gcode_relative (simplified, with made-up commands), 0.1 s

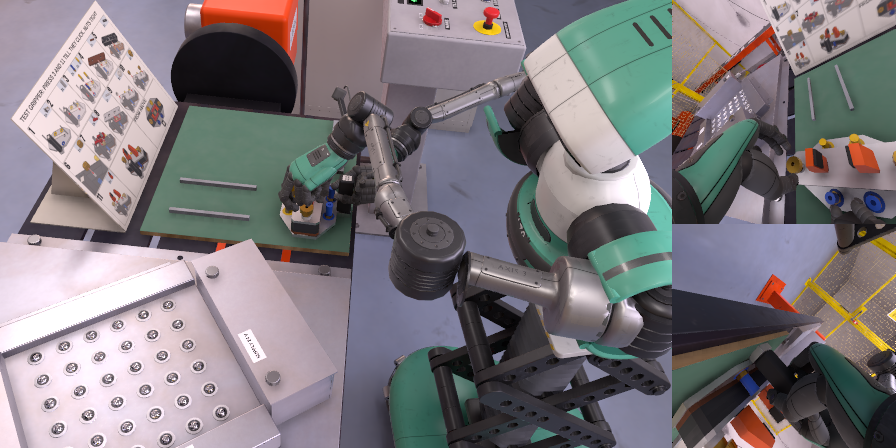R 400 -251 78, 98 15 -15, -20 90 -39, 6, tips 24 30 123, 16 56 125, 6 46 61, -10 43 56, -22 42 51. L 471 -198 110, -1 1 -100, -97 -25 1, 36, tips 15 -21 125, 24 -72 126, 6 -72 126, -10 -40 66, -21 -39 60. Base. Camera 556 648 951, -12 -68 -73, -99 9 7

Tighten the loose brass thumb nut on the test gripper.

T1 G91 G1 X0.0 Y0.0 Z0.0 A0.0 B0.0 C0.0 S0.0
T2 G91 G1 X0.6 Y0.3 Z-4.7 A0.0 B0.0 C-0.2 S28.7
T2 M100 (thumb) -0.1 -3.1 0.0
T2 M100 (index) 0.0 3.0 0.0
T2 M100 (middle) 0.0 3.4 0.0
